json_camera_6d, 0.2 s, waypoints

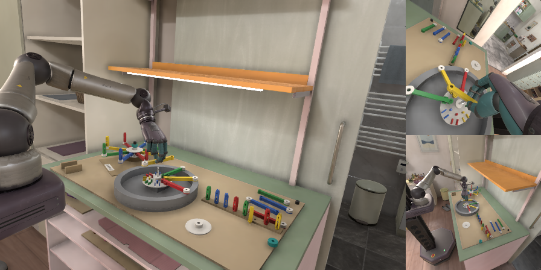R -167 87 963, -8 96 27, 63 26 -73, 6, tips 15 35 124, 24 56 125, 6 56 125, -10 42 56, -22 42 51. Base. Camera 483, 8 -96 -26
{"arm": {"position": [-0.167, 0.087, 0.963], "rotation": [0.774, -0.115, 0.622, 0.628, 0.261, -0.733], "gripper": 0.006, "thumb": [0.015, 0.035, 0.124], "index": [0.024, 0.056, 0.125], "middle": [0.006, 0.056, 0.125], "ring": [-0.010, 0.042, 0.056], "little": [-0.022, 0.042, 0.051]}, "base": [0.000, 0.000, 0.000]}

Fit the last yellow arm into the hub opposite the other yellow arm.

{"arm": {"position": [-0.239, 0.093, 0.953], "rotation": [0.965, 0.004, 0.263, 0.252, 0.269, -0.929], "gripper": 0.000, "thumb": [0.016, 0.049, 0.119], "index": [0.023, 0.049, 0.122], "middle": [0.006, 0.050, 0.121], "ring": [-0.011, 0.042, 0.056], "little": [-0.022, 0.042, 0.051]}, "base": [0.000, 0.000, 0.000]}
